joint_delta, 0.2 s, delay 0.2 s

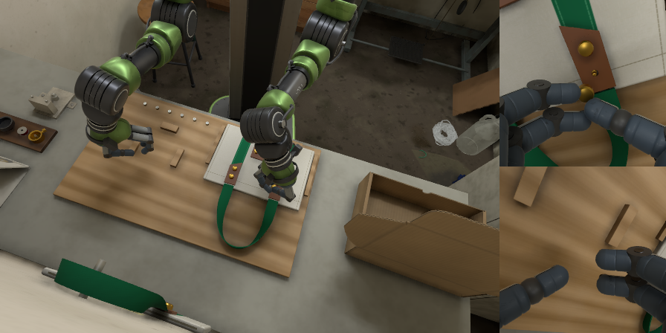R joints 12 13 97 -17 -99 -126, 528 -306 97, -11 32 -94, -32 88 34, 21, tips 0 -20 129, 12 18 130, -12 18 130. L joints -25 21 78 -36 -89 -107, 589 46 64, -2 -4 -100, 64 77 -4, 0, tips 0 10 129, 12 -10 131, -12 0 129. Torso joints 664. Base. Camera 913 -41 800, -46 3 -89, -6 100 7

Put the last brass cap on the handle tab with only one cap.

R500500500500500500501t500500500i500500500m500500500 L507495498489493522500t500495497i500506497m500501499 B500500500
